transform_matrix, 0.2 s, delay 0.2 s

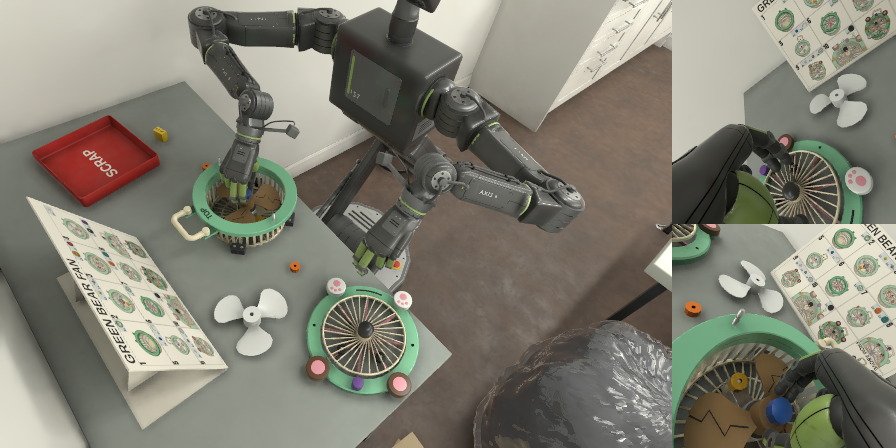R 468 -64 97, -1 -1 -100, 91 42 -2, 36, tips 15 21 124, 24 72 125, 6 72 126, -10 40 66, -22 40 59. L 439 315 198, 0 0 -100, -100 0 0, 54, tips 15 -12 124, 24 -81 125, 6 -81 125, -10 -40 66, -21 -39 60. Base. Camera 921 536 962, -50 -35 -79, -68 72 12
right matrix: -0.421 0.907 -0.014 0.468 0.907 0.421 -0.013 -0.064 -0.006 -0.018 -1.000 0.097; gripper: 0.036; thumb: 0.015 0.021 0.124; index: 0.024 0.072 0.125; middle: 0.006 0.072 0.126; ring: -0.010 0.040 0.066; little: -0.022 0.040 0.059
left matrix: 0.000 -1.000 0.003 0.439 -1.000 0.000 -0.002 0.315 0.002 -0.003 -1.000 0.198; gripper: 0.054; thumb: 0.015 -0.012 0.124; index: 0.024 -0.081 0.125; middle: 0.006 -0.081 0.125; ring: -0.010 -0.040 0.066; little: -0.021 -0.039 0.060
base: 0.000 0.000 0.000

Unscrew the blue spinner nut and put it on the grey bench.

right matrix: 0.448 0.894 -0.016 0.470 0.894 -0.448 -0.009 -0.061 -0.015 -0.010 -1.000 0.098; gripper: 0.029; thumb: 0.015 0.026 0.124; index: 0.024 0.069 0.126; middle: 0.006 0.067 0.126; ring: -0.010 0.041 0.065; little: -0.021 0.040 0.059
left matrix: 0.000 -1.000 0.004 0.440 -1.000 0.000 -0.002 0.315 0.002 -0.004 -1.000 0.198; index: 0.024 -0.082 0.125
